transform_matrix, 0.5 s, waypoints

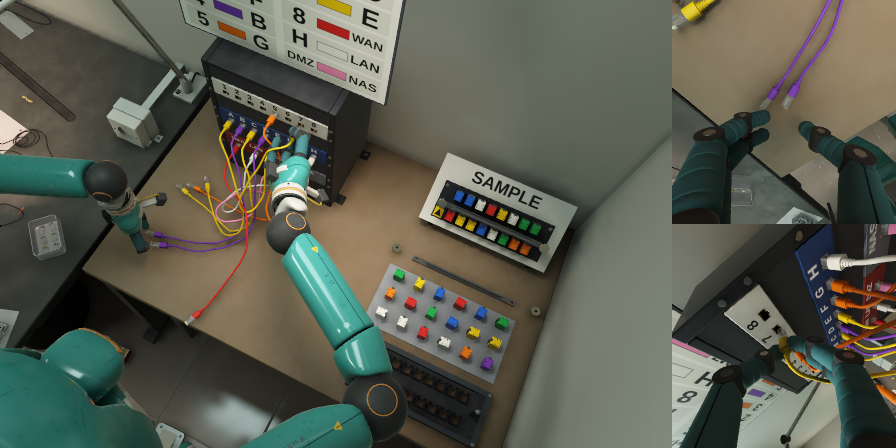R 670 -71 298, 85 46 -24, -45 43 -78, 12, tips 0 -7 145, 12 11 143, -12 33 147. L 428 176 60, -1 1 -100, -67 -74 0, 31, tips 0 25 145, 12 -23 146, -12 -24 147. Base. Camera 160 -395 1171, 40 17 -90, 46 -89 3
right matrix: 0.264 -0.450 0.853 0.670 -0.776 0.426 0.465 -0.071 -0.572 -0.785 -0.237 0.298; gripper: 0.012; thumb: 0.000 -0.007 0.145; index: 0.012 0.011 0.143; middle: -0.012 0.033 0.147
left matrix: 0.740 -0.672 -0.008 0.428 -0.672 -0.740 0.009 0.176 -0.012 -0.001 -1.000 0.060; gripper: 0.031; thumb: 0.000 0.025 0.145; index: 0.012 -0.023 0.146; middle: -0.012 -0.024 0.147
base: 0.000 0.000 0.000

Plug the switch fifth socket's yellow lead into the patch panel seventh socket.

right matrix: 0.250 -0.435 0.865 0.675 -0.783 0.434 0.445 -0.077 -0.569 -0.789 -0.232 0.303; gripper: 0.000; thumb: 0.000 0.007 0.138; index: 0.012 -0.010 0.133
left gripper: 0.032; middle: -0.012 -0.024 0.146
